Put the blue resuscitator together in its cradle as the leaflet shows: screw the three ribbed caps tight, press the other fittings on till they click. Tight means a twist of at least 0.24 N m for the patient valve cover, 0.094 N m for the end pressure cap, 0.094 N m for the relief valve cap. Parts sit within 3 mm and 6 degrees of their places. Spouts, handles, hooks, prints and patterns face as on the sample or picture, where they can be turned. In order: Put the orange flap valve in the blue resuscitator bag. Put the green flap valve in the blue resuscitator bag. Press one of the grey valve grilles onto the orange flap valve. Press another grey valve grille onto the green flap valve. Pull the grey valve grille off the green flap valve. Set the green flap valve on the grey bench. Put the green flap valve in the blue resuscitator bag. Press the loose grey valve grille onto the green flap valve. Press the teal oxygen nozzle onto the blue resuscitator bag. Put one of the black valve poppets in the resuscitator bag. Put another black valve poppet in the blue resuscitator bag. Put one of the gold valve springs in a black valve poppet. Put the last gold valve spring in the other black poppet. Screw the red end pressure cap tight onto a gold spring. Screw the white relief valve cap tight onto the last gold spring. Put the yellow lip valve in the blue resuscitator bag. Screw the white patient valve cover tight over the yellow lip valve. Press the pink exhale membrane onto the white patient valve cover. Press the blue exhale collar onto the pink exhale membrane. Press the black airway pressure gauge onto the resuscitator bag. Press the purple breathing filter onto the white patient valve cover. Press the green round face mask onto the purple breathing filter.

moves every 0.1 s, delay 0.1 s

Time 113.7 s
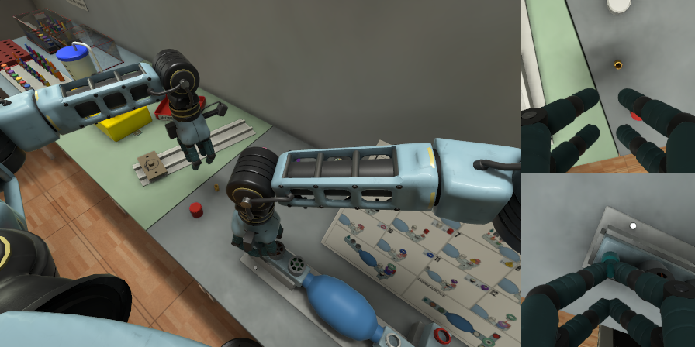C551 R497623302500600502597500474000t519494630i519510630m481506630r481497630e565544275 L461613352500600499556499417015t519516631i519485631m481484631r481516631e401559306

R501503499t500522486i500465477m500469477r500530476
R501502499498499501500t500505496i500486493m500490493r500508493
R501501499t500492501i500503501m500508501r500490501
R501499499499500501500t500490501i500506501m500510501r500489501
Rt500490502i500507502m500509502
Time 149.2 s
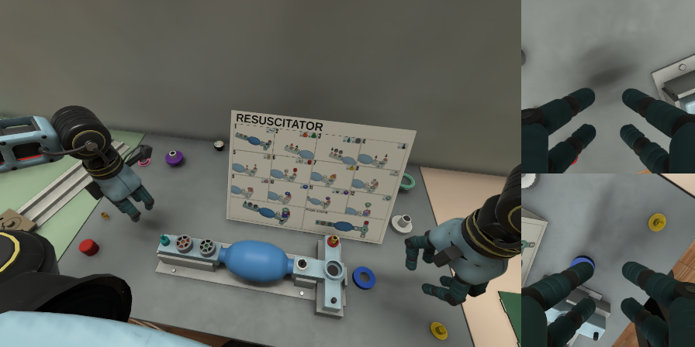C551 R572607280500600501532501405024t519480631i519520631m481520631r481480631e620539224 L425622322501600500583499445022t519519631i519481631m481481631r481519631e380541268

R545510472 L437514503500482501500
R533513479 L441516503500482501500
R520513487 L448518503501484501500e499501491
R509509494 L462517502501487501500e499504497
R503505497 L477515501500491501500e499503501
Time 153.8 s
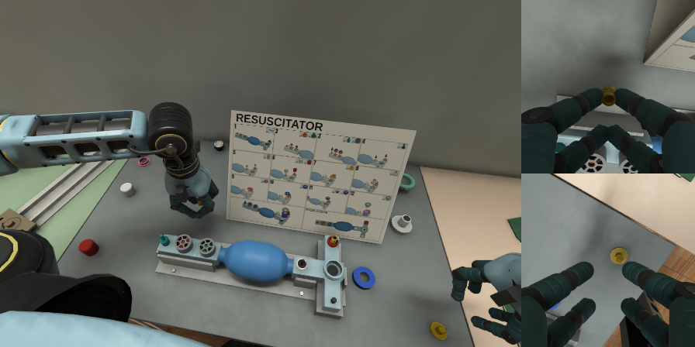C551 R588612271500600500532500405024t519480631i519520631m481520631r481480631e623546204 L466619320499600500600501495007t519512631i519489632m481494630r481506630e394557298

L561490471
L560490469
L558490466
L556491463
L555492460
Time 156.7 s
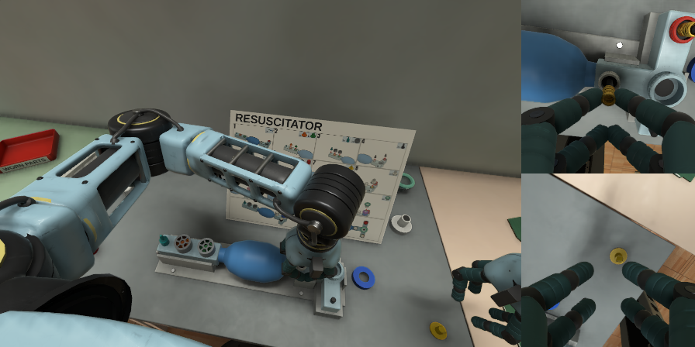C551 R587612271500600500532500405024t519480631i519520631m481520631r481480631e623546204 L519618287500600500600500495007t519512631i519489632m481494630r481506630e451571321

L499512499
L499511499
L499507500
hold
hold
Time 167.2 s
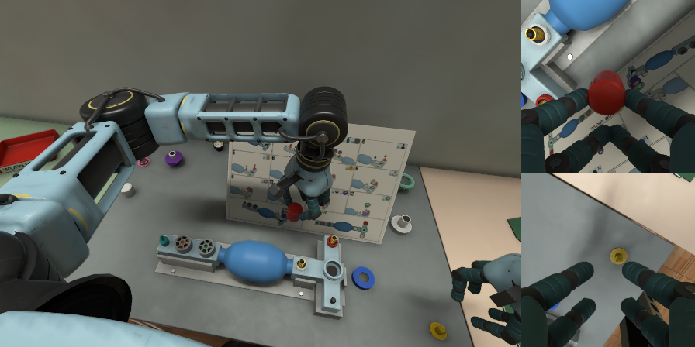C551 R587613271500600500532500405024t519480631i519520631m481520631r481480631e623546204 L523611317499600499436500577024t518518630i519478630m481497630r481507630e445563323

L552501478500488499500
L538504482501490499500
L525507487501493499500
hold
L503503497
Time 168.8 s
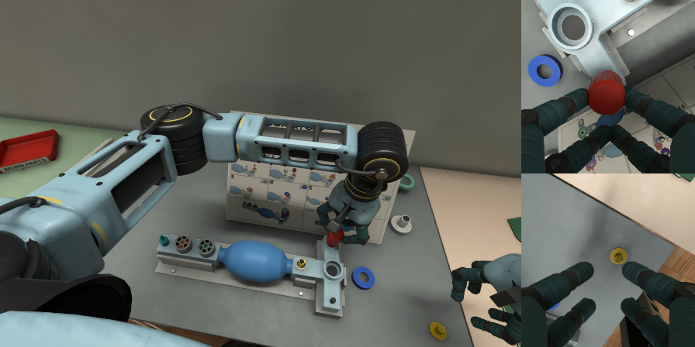C551 R587613271500600500532500405024t519480631i519520631m481520631r481480631e622546204 L541619309500600500425500566024t518518630i519478630m481497630r481507630e465567320

L499507499
L498505499
hold
hold
L502501497500524500500t500488496i500521492m500520488r500480489
L504500493500547500500t500490497i500518494m500517491r500483491
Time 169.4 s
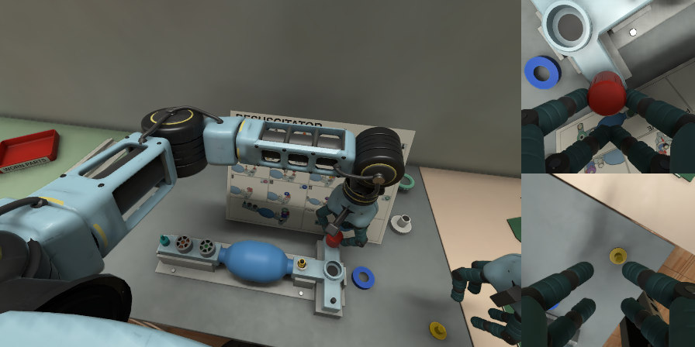C551 R587613271500600500532500405024t519480631i519520631m481520631r481480631e622546204 L541621309500600500425500566024t518518630i519479630m481497630r481507630e465568320

L505500490500566500500t500492498i500515495m500514492r500486493
L504501488500571500500t500493498i500513496m500512493r500487494
L501501487500573500500t500494499i500511497m500511495r500489495
L498501487500574500500t500495499i500510497m500510495r500490495
L495500487500574499500r500490496
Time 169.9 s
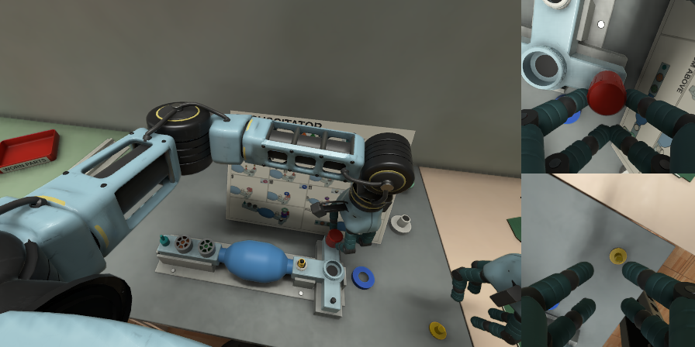C551 R587613271500600500532500405024t519480631i519520631m481520631r481480631e622546204 L543621305499600500499500600025t518519630i519478630m481496631r481507631e468566319

L493501488500573499500i500509498m500509496r500491496
L490501490500573499500t500495499
L488501492500573500500r500491496
L487501494500574500500t500496499i500509498
L486501497500574500500i500508498r500492496
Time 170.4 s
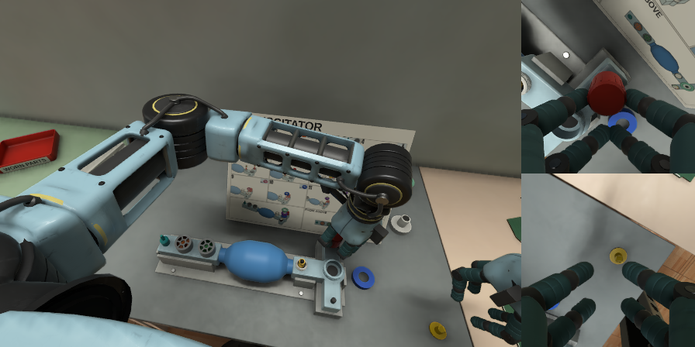C551 R587613271500600500532500405024t519480631i519520631m481520631r481480631e622546204 L540621300500600500587500549026t518520631i519478630m481496631r481508631e466563320

L486501500500573500500m500508496
L486501502500573500500
L487501505500573501500r500492497
L488501507500573501500
L490501510500573501500
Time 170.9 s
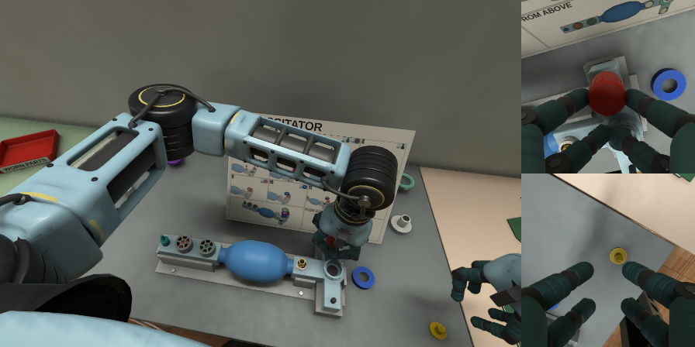C551 R587613271500600500532500405024t519480631i519520631m481520631r481480631e623546204 L535621300500600501585500447026t518520631i519478630m481496631r481508631e462560322

L492501511499573500500
L494501513499574500500
L497501513500574500500
L500501513500574500500
L503501512500573501500
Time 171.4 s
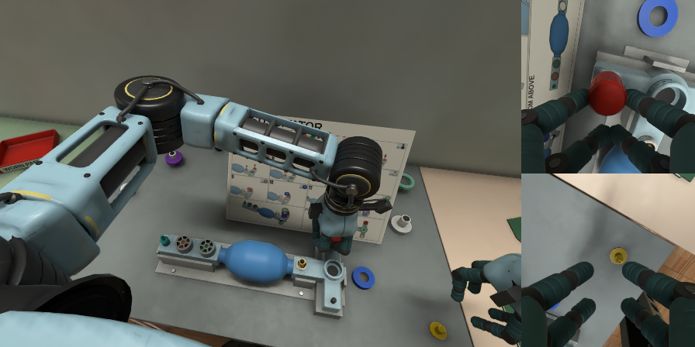C551 R588613271500600500532500405024t519480631i519520631m481520631r481480631e623546204 L532621305501600500494500400026t518520631i519478630m481496631r481508631e458558323

L505501511500573501500
L508501510500573500500
L509501507500573500500
L510501504500569500500
L507501502501550500500
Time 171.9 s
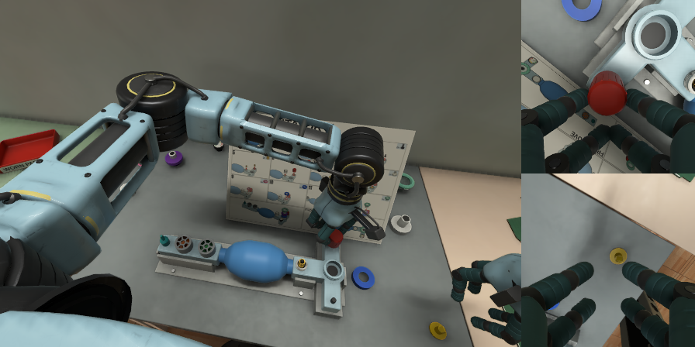C551 R587613271500600500532500405024t519480631i519520631m481520631r481480631e622546204 L535621309500600499410500457026t518520631i519478630m481496631r481508631e460557323

hold
L500500500
hold
hold
Lt500497499i500506498m500506497r500494497
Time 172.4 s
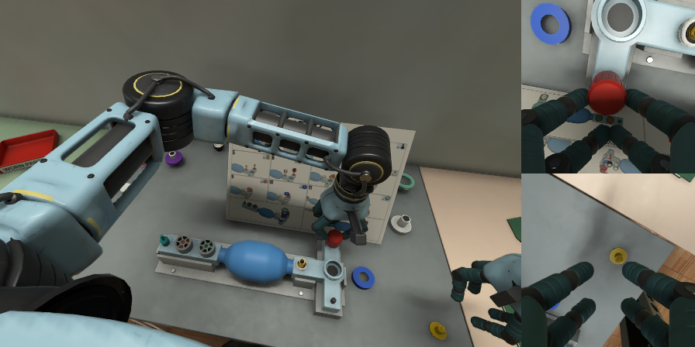C551 R587613271500600500532500405024t519480631i519520631m481520631r481480631e622546204 L537621310500600500400500499026t518520631i519478630m481496631r481508631e462556322

Lt500499500i500502500m500502499r500498499
Lt500501500i500499500m500499500r500501500
L498500500500497500500t500503500i500497500m500497500r500503500
L495500499500478500500t500505500i500495500m500495500r500505500
L491499497500455500500t500511500i500488500m500479500r500518500
L489499495500438500500t500506500i500493500m500480500
L489499493500432500500t500501500i500499500
L491499491500431500500i500504500
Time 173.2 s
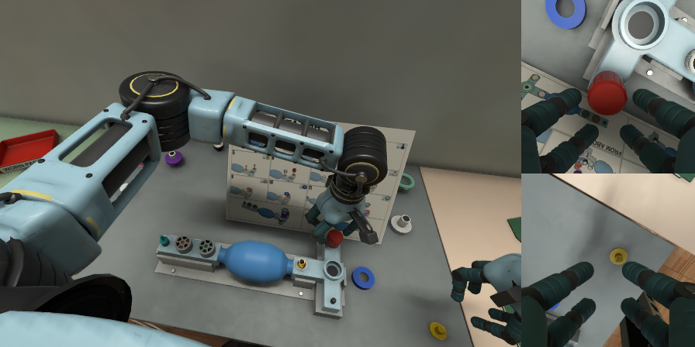C551 R587613271500600500532500405024t519480631i519520631m481520631r481480631e622546204 L535621309500600500409500460045t518529631i519469631m481480631r481522631e460556323

L492499490500430500500m500497500
L495500489500430500500e499502500
L497500488500430500500e500501500
L499500488500430500500
L501500488500430500500
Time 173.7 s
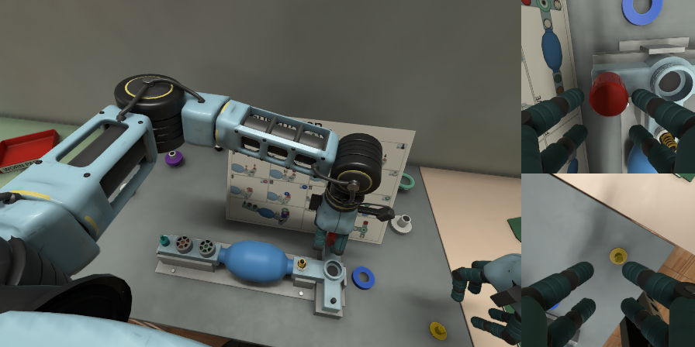C551 R587613271500600500532500405024t519480631i519520631m481520631r481480631e622546204 L533621305500600500487500401039t518527631i519472631m481473631r481527631e459558323

L503500489500430500500
L505499490500430500500
L507499492501430500500
L509499494501430500500
L509500495500430500500
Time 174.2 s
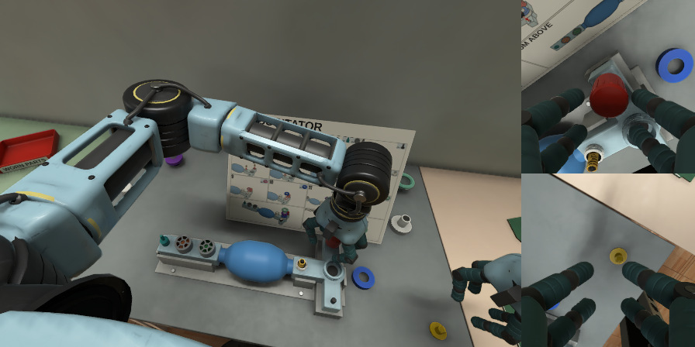C551 R587613271500600500532500405024t519480631i519520631m481520631r481480631e622546204 L534621301500600500578500438039t518527631i519472631m481473631r481527631e461559322

L510500498500430500500
L510500500500430499500
L510499502500430500500
L508499504500430500500
L508499506501430500500
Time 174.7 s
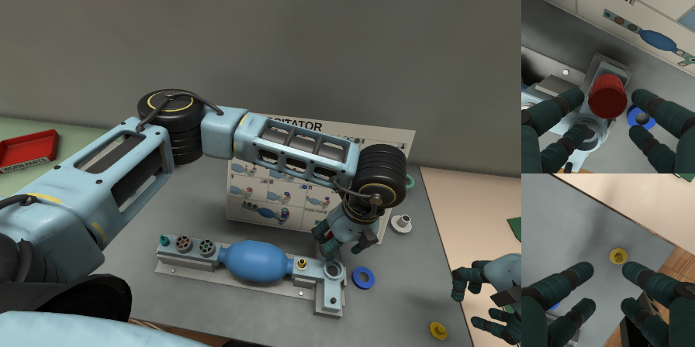C551 R587613271500600500532500405024t519480631i519520631m481520631r481480631e622546204 L539621300500600500594500535039t518527631i519472631m481473631r481527631e466562321

L506500508501430500500
L504500509501430500500
L502500510500430499500
L500499511500430499500
L497500511500430500500
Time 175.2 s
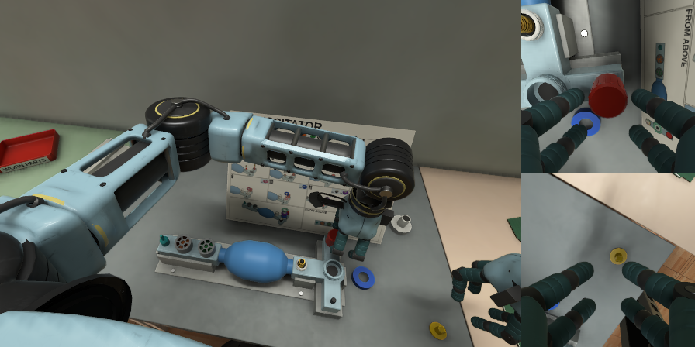C551 R587613271500600500532500405024t519480631i519520631m481520631r481480631e622546204 L542621304499600500518500598039t518527631i519472631m481473631r481527631e467565319

L495499510500430500500
L493499509500430500500
L491499507500434500500t500495500i500505500m500506500r500494500
L493500505500453500500t500489500i500511500m500512500r500488500
L495500502500475500500t500489500i500511500
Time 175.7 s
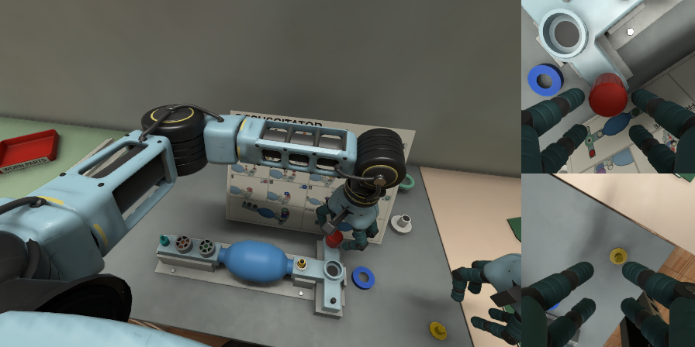C551 R587613271500600500532500405024t519480631i519520631m481520631r481480631e622546204 L540621308500600499425500566037t518526631i519473631m481474631r481526631e465568320

L498500500t500498500i500504500m500504499r500495499
L499501499t500497498i500507497m500505497r500495497
hold
L499501499500504500500t500492498i500510497m500507498r500494498
L502500498500523500500
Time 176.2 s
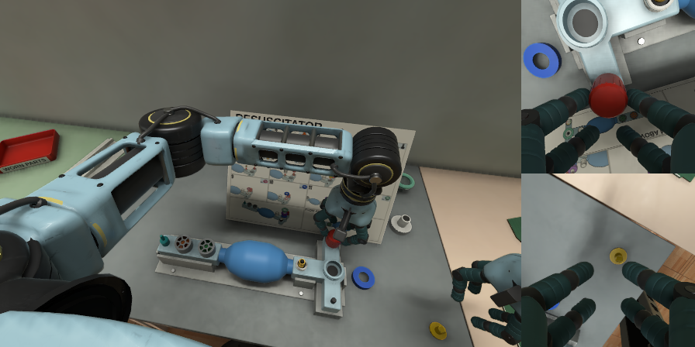C551 R587613271500600500532500405024t519480631i519520631m481520631r481480631e622546204 L540621309500600499413500548026t518521631i519479631m481485629r481515629e464569320

L504500495500545500500m500503500
L506500492500562500500i500510498
L505500490500568499500
L503500489500570499500
L500501488500570499500
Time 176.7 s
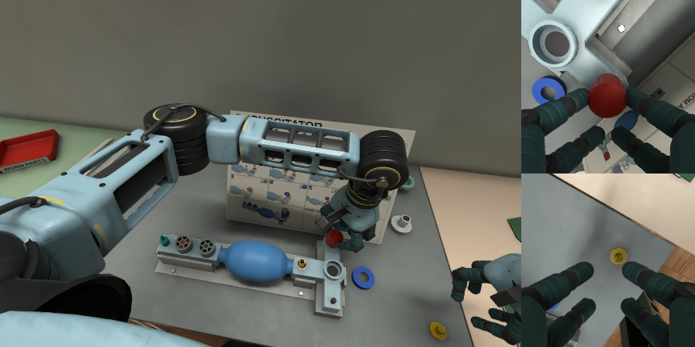C551 R587613271500600500532500405024t519480631i519520631m481520631r481480631e622546204 L542621307499600499456500590025t518520631i519478631m481490629r481511628e466567319

L498501488500570500500
L496501488500570500500
L493501489500570500500
L491500491500570499500
L489500493500570500500
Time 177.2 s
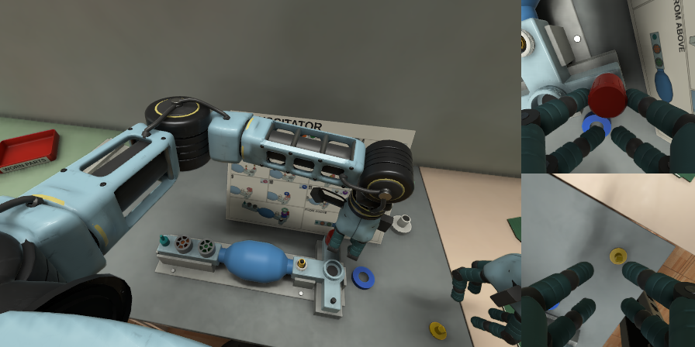C551 R587613271500600500532500405024t519480631i519520631m481520631r481480631e622546204 L541622302499600500555500584025t518520631i519479631m481490629r481510628e467564320

L488501494500570500500
L487501497500570500500
L487501499500570500500
L487500502500571500500
L488500504499570500500
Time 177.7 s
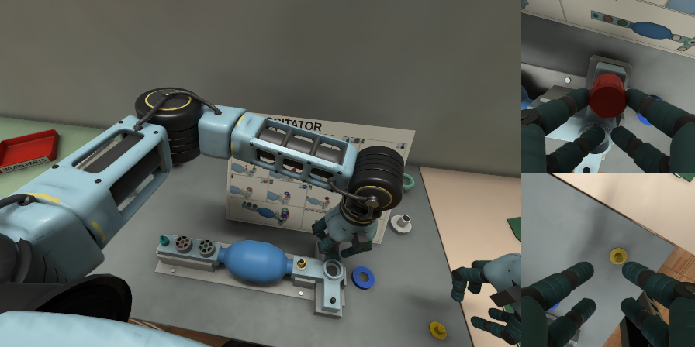C551 R587613271500600500532500405024t519480631i519520631m481520631r481480631e622546204 L537622300500600501600500496025t518520631i519479631m481490629r481510628e464561321

L489500506499570500500
L490501508500570500500
L492501510500570500500
L494501511500570500500
L497500512500570500500
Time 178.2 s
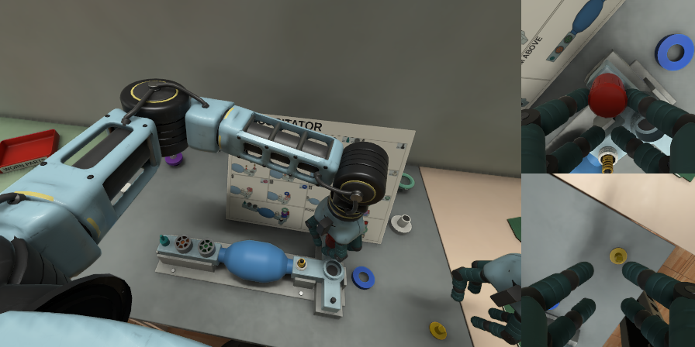C551 R587613271500600500532500405024t519480631i519520631m481520631r481480631e622546204 L533622302500600500547500412025t518520631i519479631m481490629r481510628e460559323

L499500512500571500500
L502501511500571500500
L504501510500570500500
L506501509500570500500
L508500508501570500500
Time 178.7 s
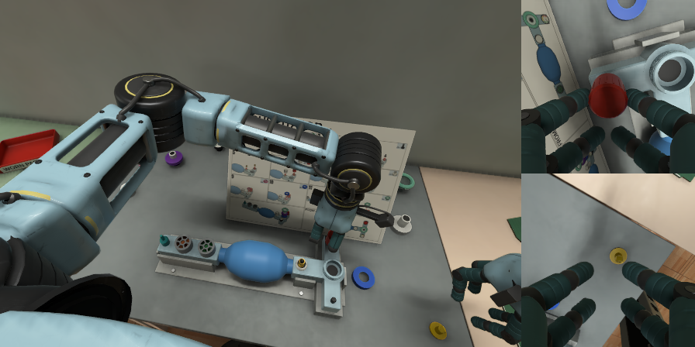C551 R588613271500600500532500405024t519480631i519520631m481520631r481480631e623546204 L533622307501600500448500415025t518520631i519479631m481490629r481510628e459557323

L509500505501570500500
L510500503501567500500
L507501501500548500500
hold
hold
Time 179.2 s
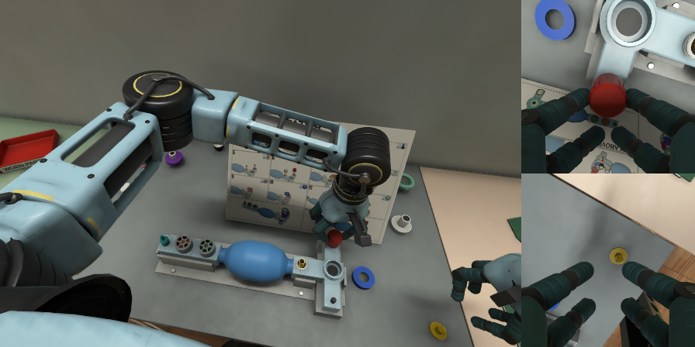C551 R587613271500600500532500405024t519480631i519520631m481520631r481480631e623546204 L537622309500600500400500495025t518520631i519479631m481490629r481510628e462556322

hold
hold
L499500500t500495499i500507498
L499499500501495500500t500498500i500502500
L495499499501476500500t500501500i500499500m500499500r500501500
L492500498500454500500t500503500i500497500m500496500r500503500
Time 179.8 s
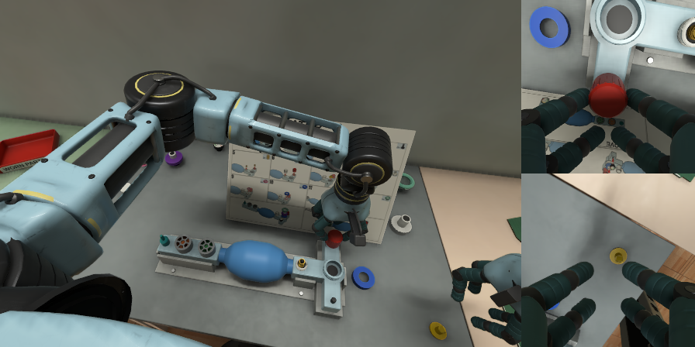C551 R587613271500600500532500405024t519480631i519520631m481520631r481480631e623546204 L537622309500600499400500501026t519521631i519479631m481490629r481510628e463556322

L489500496500437500500t500505500i500495500m500494501r500506501
L489500495500431500500t500507500i500492500m500487502r500513502
L490499492500430500500t500505500i500496500m500488502r500513502e494500501
L492499491500430500500t500501500i500499500m500490502e495500501
L494499489500430500500m500494501r500506501
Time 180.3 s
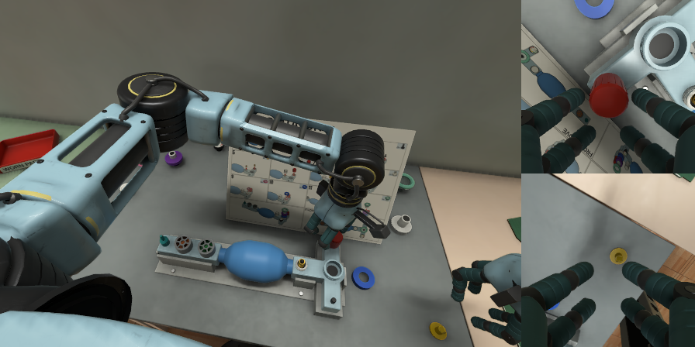C551 R587613271500600500532500405024t519480631i519520631m481520631r481480631e622546204 L534622308500600500431500427040t519528632i519472631m481479630r481521630e460557323

L496500489500430500500
L498499488500430500500m500498500
L501500488500429500500
L503500488500429500500
L505500490501430500500
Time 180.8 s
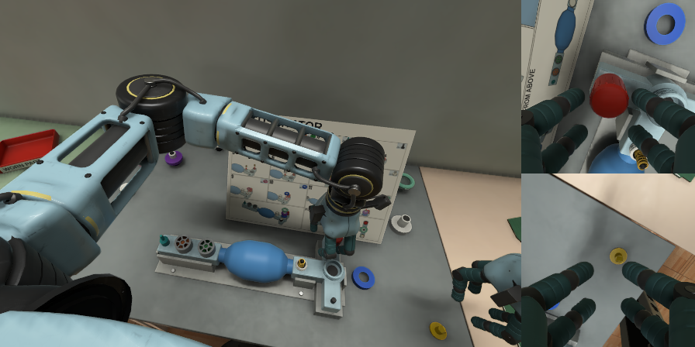C551 R587613271500600500532500405024t519480631i519520631m481520631r481480631e622546204 L533622303500600500527500404039t519527632i519472631m481473631r481527631e459558323

L506499492501430500500
L508499493501430500500
L509500495500430499500
L510500497500430500500
L510500500500430500500
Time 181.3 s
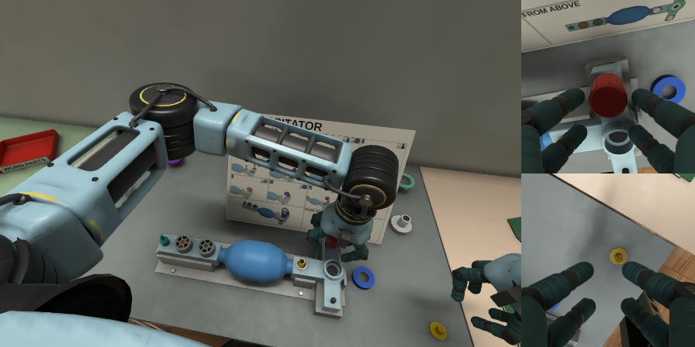C551 R587613271500600500532500405024t519480631i519520631m481520631r481480631e622546204 L536622300500600500597501474039t519527632i519472631m481473631r481527631e463560322

L510499502500429500500
L509499505500429499500
L508499507501429499500
L506499508501430500500
L504500509500430500500
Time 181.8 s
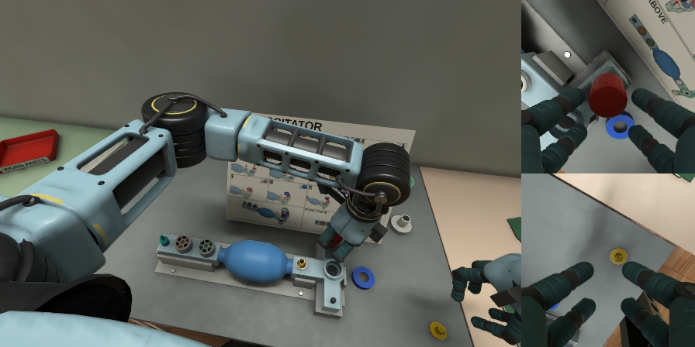C551 R587613271500600500532500405024t519480631i519520631m481520631r481480631e622546204 L541621301500600500571500570039t519527632i519472631m481473631r481527631e467563320

L502500510500430500500
L500500511500430500500
L497500511500430500500
L495500510500430500500
L492499509501430500500
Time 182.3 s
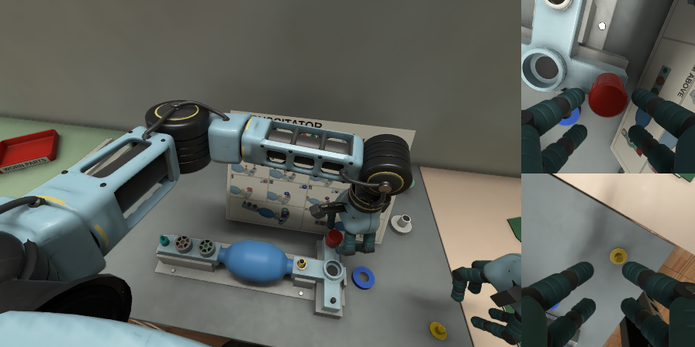C551 R587613271500600500532500405024t519480631i519520631m481520631r481480631e622546204 L542622306499600499476500597039t519527632i519472631m481473631r481527631e467566319

L491499507501434500500t500493500i500506500m500506500r500495501
L493500504501452500500t500497499i500503499m500502499r500498500
L496500502500474499500t500494498i500508498m500508498r500492498
Lt500494500i500505500m500505500r500494500
L499500500t500496501
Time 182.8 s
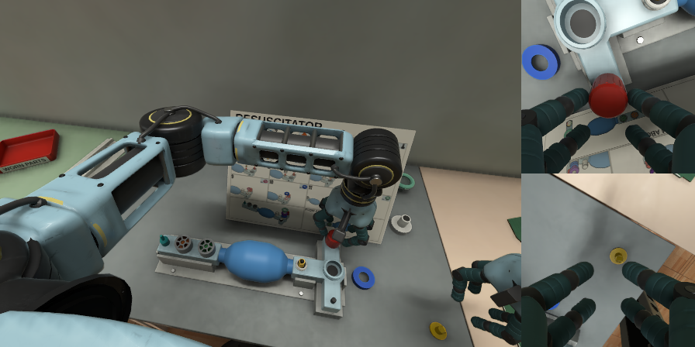C551 R587613271500600500532500405024t519480631i519520631m481520631r481480631e622546204 L540622309500600500413500549030t519523631i519477631m481477630r481523631e464569320

Lt500502501i500498501m500503501r500497501
L499501499500504500500m500504500r500496500
L502501497500522500500t500496499i500504499m500502499r500497499
L504501495500543500500t500491498i500510498m500506498r500493498
L506500493500559500500m500506498r500494498
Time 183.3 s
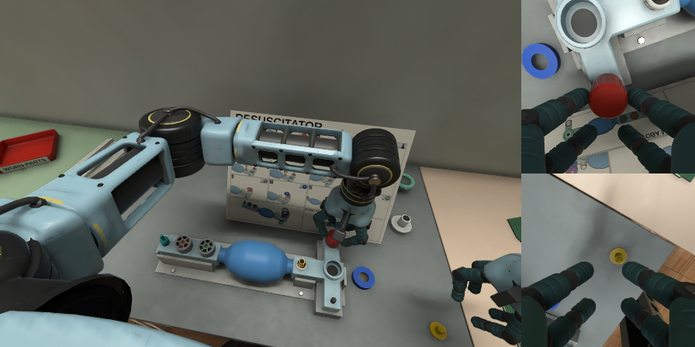C551 R587613271500600500532500405024t519480631i519520631m481520631r481480631e622546204 L540622309500600500415500553029t519522632i519477631m481483631r481517631e464569320

L505499491500565500500i500510497r500495498
L503499489500566500500t500493498
L501499489500567500500
L499499488500567500500i500509497
L497499489500567500500
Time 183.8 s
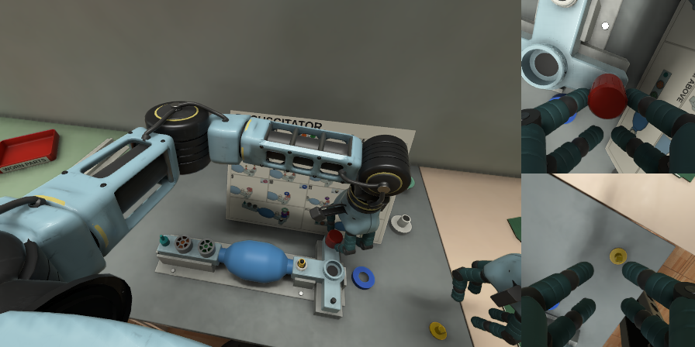C551 R587613271500600500532500405024t519480631i519520631m481520631r481480631e622546204 L542622305499600500490500599025t519520631i519479631m481488629r481511629e467566319

L494500490500567500500
L492500491500567500500
L491499492500567500500
L490499493500567500500
L489499495500567500500
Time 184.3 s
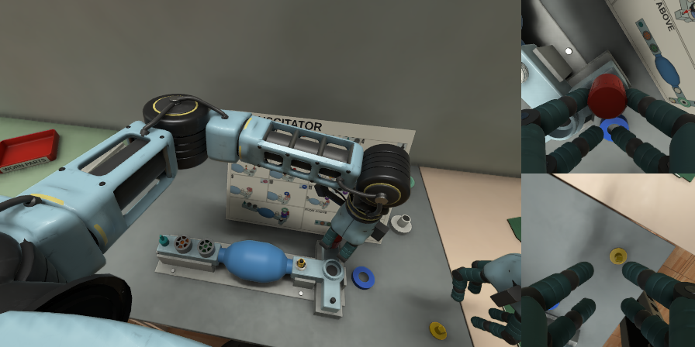C551 R587613271500600500532500405024t519480631i519520631m481520631r481480631e622546204 L540622301499600500578500563025t519520631i519479631m481488629r481511628e466563320

L488500498500566500500
L488500500500566500500
L488499502499567500500
L489499504500567500500
L490499506500567500500
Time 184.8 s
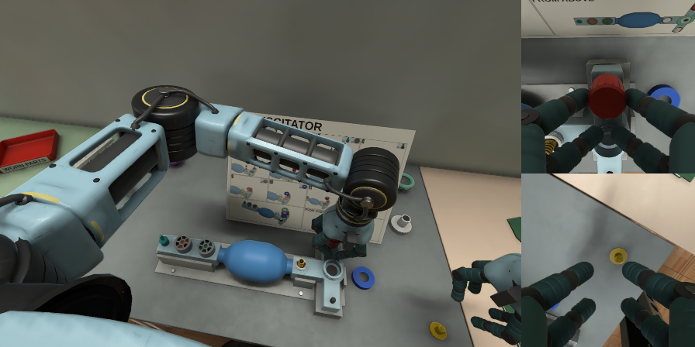C551 R587613271500600500532500405024t519480631i519520631m481520631r481480631e622546204 L536622300500600501596500471025t519520631i519478631m481488629r481511628e463561322

L491499508500567500500
L493499508500563500500
L496500507500545500500
hold
L499499501500508500500
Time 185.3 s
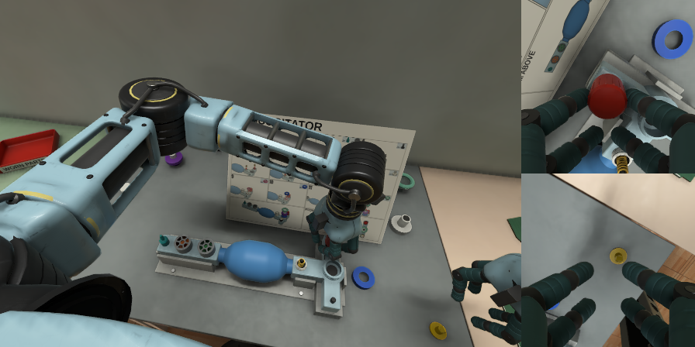C551 R587613271500600500532500405024t519480631i519520631m481520631r481480631e622546204 L533622303500600500534500406025t518520631i519479631m481488629r481511628e459559323

L499499500
hold
hold
L499499503500519500500t500492497i500512496m500502499r500498499
L498499506500538500500t500490497i500514496m500504498r500496498
